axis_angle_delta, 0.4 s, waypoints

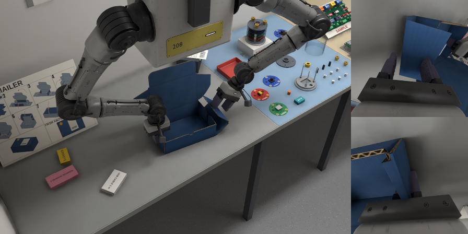R -30 -99 846, 0 0 -100, -8 -100 0, 9. L -9 193 906, -5 -58 -82, -6 -81 58, 56. Base. Camera 1056 -610 2151, -62 34 -70, 50 87 -2

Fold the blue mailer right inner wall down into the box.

right position: 0.0 0.0 -0.3; rotation: -0.27 -0.94 -0.20 0.2; gripper: 0.6
left position: -0.5 -5.2 -0.5; rotation: -0.99 0.14 0.00 3.6; gripper: 5.6
base: 0.0 0.0 0.0
